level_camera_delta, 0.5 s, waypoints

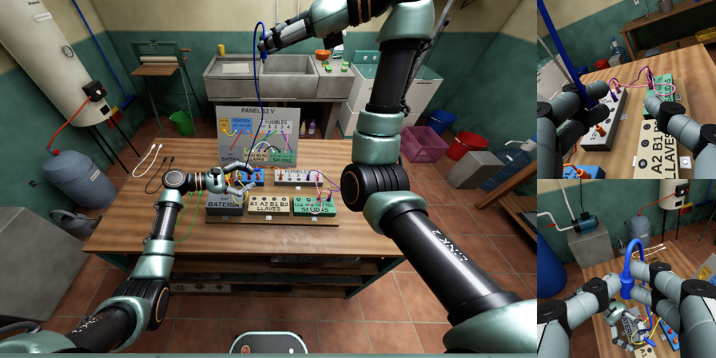R -1 107 449, -87 41 28, 34 6 94, 5, tips 0 -12 145, 12 9 147, -12 10 146. L -63 501 454, 95 17 25, 16 41 -90, 30, tips 0 25 145, 12 -23 147, -12 -22 147. Base. Head 0 48. Camera 747, 0 74 67, 100 0 0

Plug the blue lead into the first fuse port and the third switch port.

R500500500500500500495t500516492i500486494m500488495 L500500500500500500501t500501500i500500500m500499500 B500500500
